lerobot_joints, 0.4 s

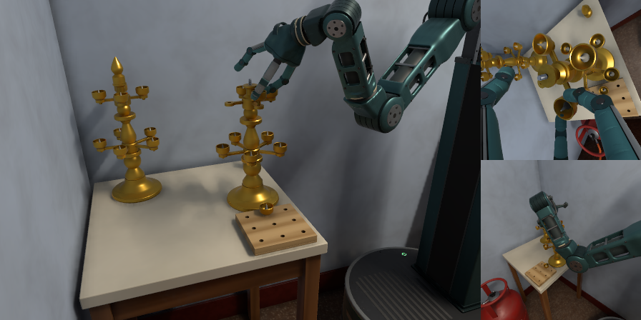R joints -17 45 108 -66 -96 -145, 600 -19 1046, 41 -39 -83, -39 74 -54, 71, tips 0 -80 153, 11 7 153, -33 19 153. Torso joints 565. Base. Camera 893 815 1252, -25 -88 -41, -96 29 -3
{"j1.pos": -17.2, "j2.pos": 44.9, "j3.pos": 107.7, "j4.pos": -65.9, "j5.pos": -96.5, "j6.pos": -145.1, "grip.pos": 48, "thumb_x.pos": 0.0, "thumb_y.pos": -80.2, "thumb_z.pos": 152.7, "index_x.pos": 11.3, "index_y.pos": 6.5, "index_z.pos": 152.7, "middle_x.pos": -33.5, "middle_y.pos": 19.3, "middle_z.pos": 152.9, "t1.pos": 565.1, "forward.pos": 0.0, "left.pos": 0.0, "turn_left.pos": 0.0}

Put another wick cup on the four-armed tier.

{"j1.pos": -17.2, "j2.pos": 44.4, "j3.pos": 107.6, "j4.pos": -66.0, "j5.pos": -96.2, "j6.pos": -144.5, "grip.pos": 38, "thumb_x.pos": 0.0, "thumb_y.pos": -80.2, "thumb_z.pos": 152.7, "index_x.pos": 8.2, "index_y.pos": 5.1, "index_z.pos": 151.3, "middle_x.pos": -28.6, "middle_y.pos": 16.7, "middle_z.pos": 151.8, "t1.pos": 565.2, "forward.pos": 0.1, "left.pos": 0.0, "turn_left.pos": 0.0}
